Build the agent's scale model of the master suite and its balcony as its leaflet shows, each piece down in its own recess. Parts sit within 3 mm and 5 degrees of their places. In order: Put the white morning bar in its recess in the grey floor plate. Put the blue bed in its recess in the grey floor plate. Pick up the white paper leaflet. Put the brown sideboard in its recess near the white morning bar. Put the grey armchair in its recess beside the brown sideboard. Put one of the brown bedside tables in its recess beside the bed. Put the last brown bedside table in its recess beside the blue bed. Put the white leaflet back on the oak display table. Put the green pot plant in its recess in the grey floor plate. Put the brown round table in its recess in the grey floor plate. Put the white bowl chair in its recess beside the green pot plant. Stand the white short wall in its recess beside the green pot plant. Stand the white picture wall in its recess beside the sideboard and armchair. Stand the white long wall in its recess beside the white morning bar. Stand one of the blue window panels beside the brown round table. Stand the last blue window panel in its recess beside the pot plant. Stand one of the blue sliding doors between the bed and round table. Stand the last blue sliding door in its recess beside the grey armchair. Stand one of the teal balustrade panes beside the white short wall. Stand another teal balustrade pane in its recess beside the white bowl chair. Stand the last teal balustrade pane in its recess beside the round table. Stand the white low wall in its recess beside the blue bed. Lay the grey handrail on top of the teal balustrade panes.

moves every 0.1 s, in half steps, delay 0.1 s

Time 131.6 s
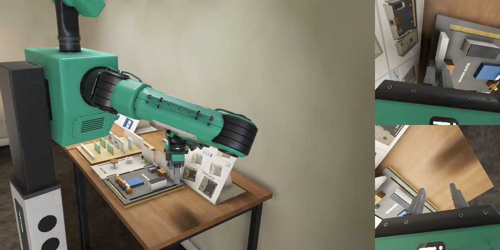C519 R493653524500600500509500400052e531574443 L486672583486599503420490440009e424597640

L490508496505502477500e472522515
L492512500495502482500e462532517
L493514502490500488500
L494510500493500493500
hold
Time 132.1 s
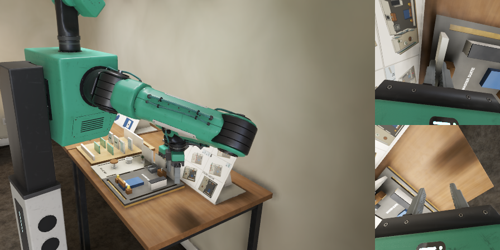C519 R493653524500600500509500400052e531574443 L485675583501600500419501441009e417602644

L499504499
hold
L499504499500500500513
hold
hold
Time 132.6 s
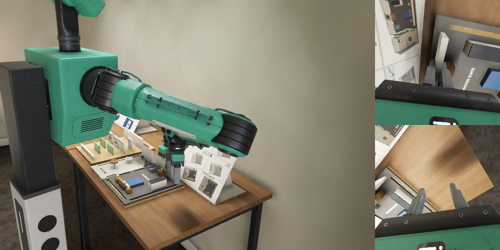C519 R493653524500600500509500400052e531574443 L485675583500600500419500441022e416602644

hold
R500496497 L496490499
R518494478 L496454502
R538492456 L493420507
R550494440 L476434535497500497500
